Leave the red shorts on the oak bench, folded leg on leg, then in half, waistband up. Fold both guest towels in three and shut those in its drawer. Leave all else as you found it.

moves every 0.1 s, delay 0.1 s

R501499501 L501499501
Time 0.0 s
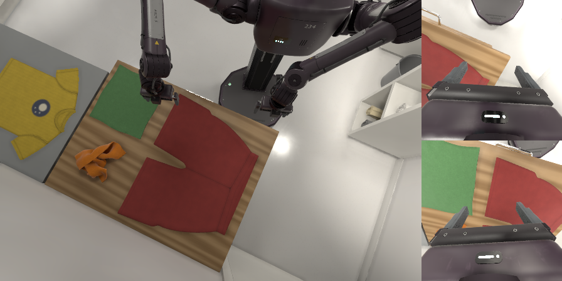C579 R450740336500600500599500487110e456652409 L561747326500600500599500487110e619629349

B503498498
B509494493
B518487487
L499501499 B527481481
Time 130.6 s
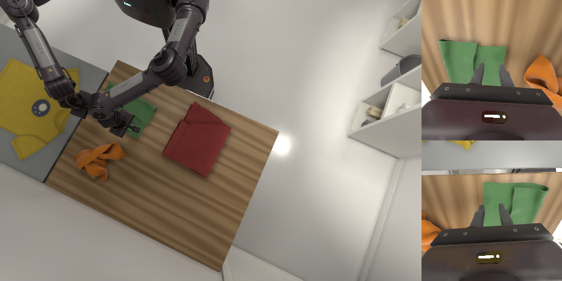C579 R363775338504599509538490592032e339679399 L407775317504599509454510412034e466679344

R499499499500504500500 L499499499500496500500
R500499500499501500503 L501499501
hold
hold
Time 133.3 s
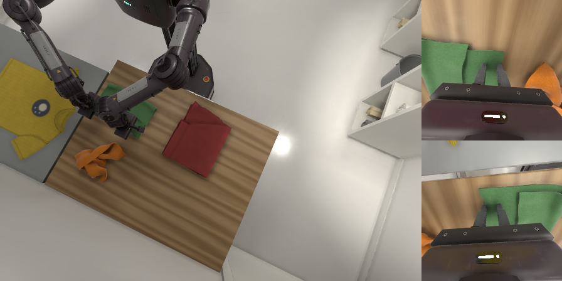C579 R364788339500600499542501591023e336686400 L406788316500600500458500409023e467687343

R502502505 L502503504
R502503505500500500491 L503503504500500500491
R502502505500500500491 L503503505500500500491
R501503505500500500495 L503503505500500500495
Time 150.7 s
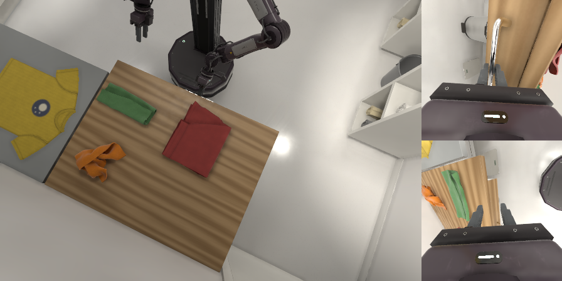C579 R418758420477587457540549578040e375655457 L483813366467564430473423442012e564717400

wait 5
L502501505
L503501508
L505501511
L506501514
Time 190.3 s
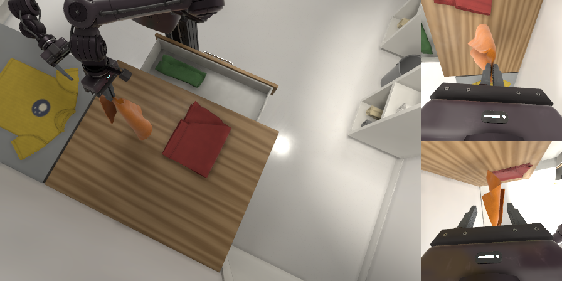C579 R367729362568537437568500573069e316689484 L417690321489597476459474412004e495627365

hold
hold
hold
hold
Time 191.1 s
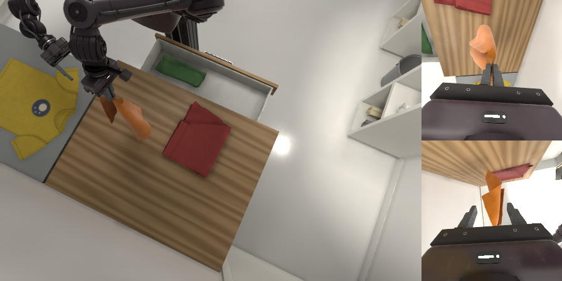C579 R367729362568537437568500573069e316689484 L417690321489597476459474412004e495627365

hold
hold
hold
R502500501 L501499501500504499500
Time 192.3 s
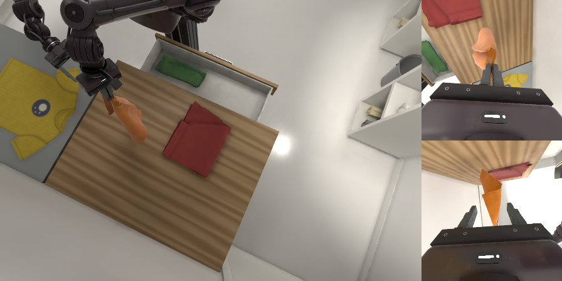C579 R370730361569535437567500574069e316689482 L415690321490597479427478436004e493626367

R507501500 L500499501499516496500
R507501500 L500499500499516497500
R508501499499499499500 L500500500499517497500
R508501499 L500500501499517496500
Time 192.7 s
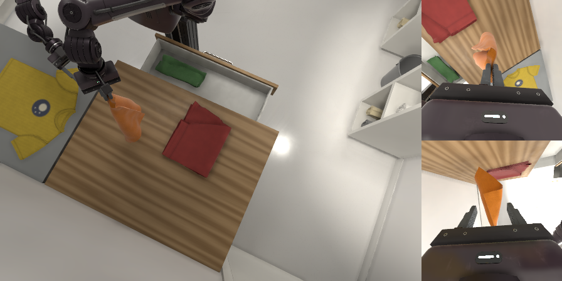C579 R373731361570533437567500575069e315689481 L415690321490597480412482456004e491625368

R507501500499500500497 L500499501499516496500
R507501500499500499500 L500499501498516497500
R507501500 L500499501498517497500
R508501499 L500499501499517497500
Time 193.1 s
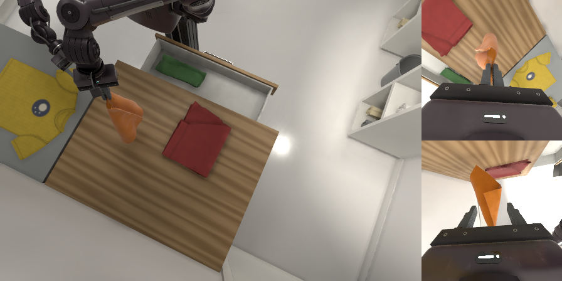C579 R375732361571531437566500575069e315689479 L414690321491598480403487480004e490624370

R509501499499499500500 L500499501499517497500e494501498
R508501499499499499500 L500500501499517497500
R507501499 L500500500499516497500
R508501500 L499499501499516497500e494500498
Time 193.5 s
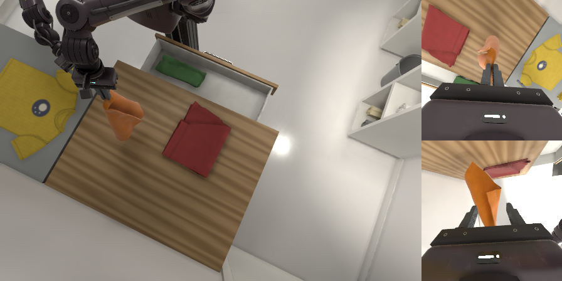C579 R378733360572530438565500576066e314689477 L413690321491598482401492506004e489624370

R509501500499500500500 L500499501499517497500e495502494
R509501499 L500499501499517497500
R509501499499500499497 L500500501499517497500
R509500499 L500500501499517497500
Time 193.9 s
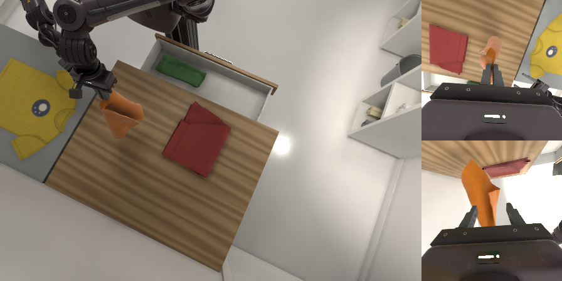C579 R382734359572529437565500576066e313688474 L412690321491598482406498534004e487623370

R509500499 L500499501499517497500e494501499
R510500499499499499500 L500499501499516497500
R510501499499499499496 L500500501499516497500
R510501498 L500499501499517497500e494501499
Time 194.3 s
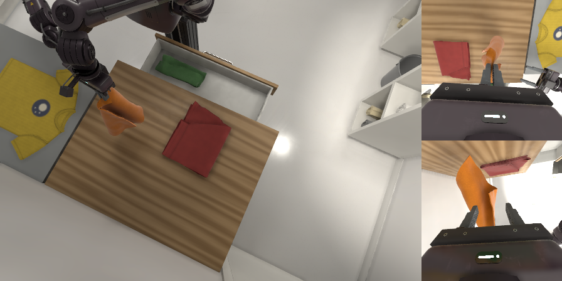C579 R385734358573527438565500576062e313688472 L411690321492598483416502554004e486623370

R510501499e498497490 L500499501499517497500
R510501499e498496489 L500499501499517497500e495501498
R510500499499500499500 L500500501499516497500
R510500499 L500500501499515498500
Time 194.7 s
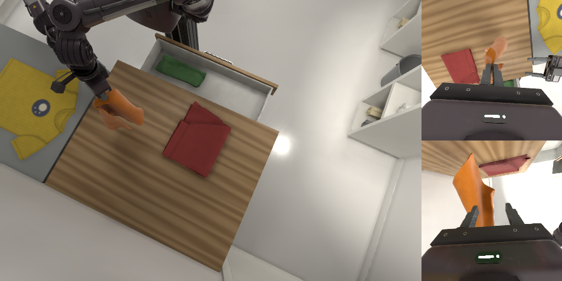C579 R389735357574527438565500576062e312687468 L411690321492598484433507574004e485623370

R509500499 L500499501499513498500
R506500500 L501499501499510498500e495503496
R504499500 L501499501499507499500
R503499500
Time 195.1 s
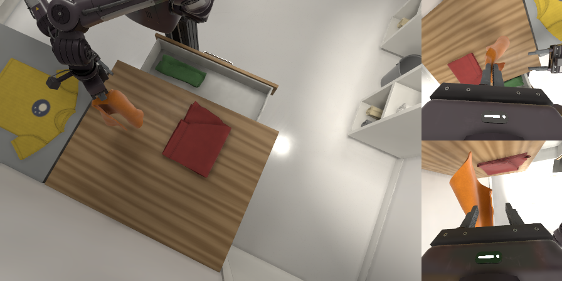C579 R392735357574526438565500576062e312688466 L410690322492598484447510584004e484623370

L501499500500501500500
hold
hold
L502500501
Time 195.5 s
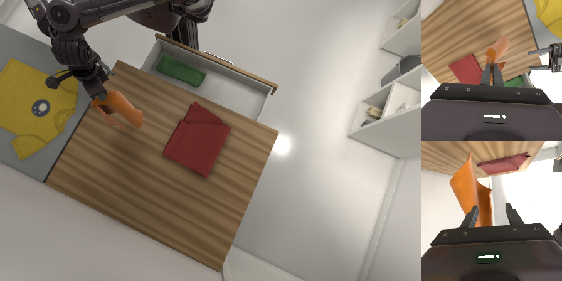C579 R392735357574526438565500576062e312688465 L410690321492598484448510585004e484624370

hold
L503500501
hold
hold
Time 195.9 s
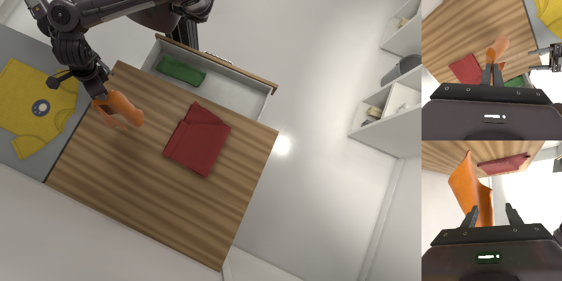C579 R392735357574526438565500576062e312688465 L410690321492598484448510585004e484624370

hold
hold
hold
hold
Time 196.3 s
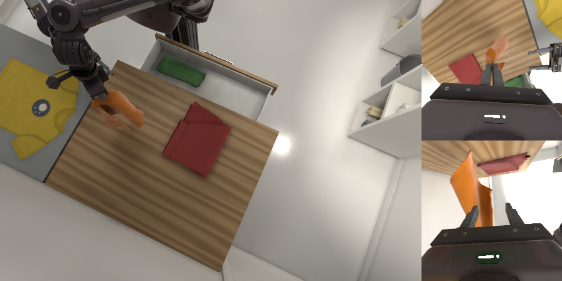C579 R392735357574526438565500576062e312688465 L410690321492598484448510585004e484624370

hold
hold
hold
hold
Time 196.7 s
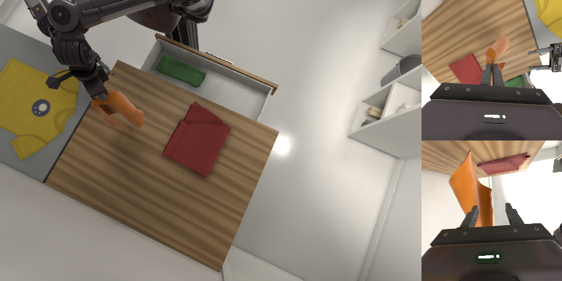C579 R392735357574526438565500576062e312688465 L410690321492598484448510585004e484624370

hold
hold
hold
hold
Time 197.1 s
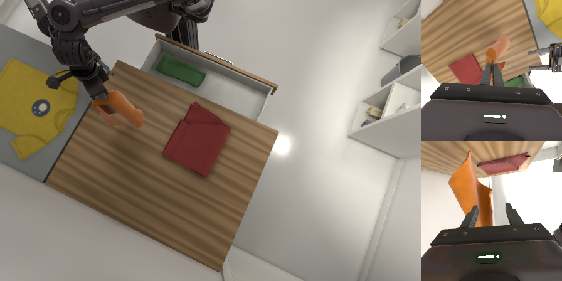C579 R392735357574526438565500576062e312688465 L410690321492598484448510585004e484624370

hold
hold
hold
hold
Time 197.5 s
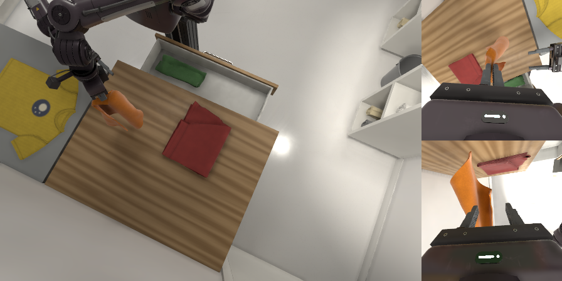C579 R392735357574526438565500576062e312688465 L410690321492598484448510585004e484624370

hold
hold
hold
hold
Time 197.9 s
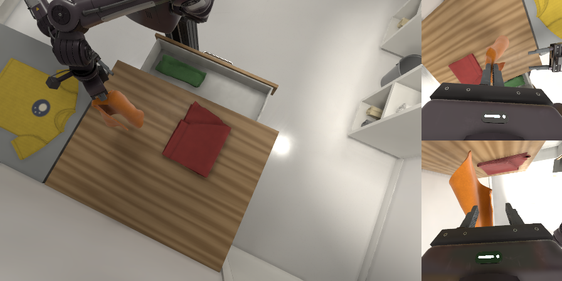C579 R392735357574526438565500576062e312688465 L410690321492598484448510585004e484624370

hold
hold
hold
hold
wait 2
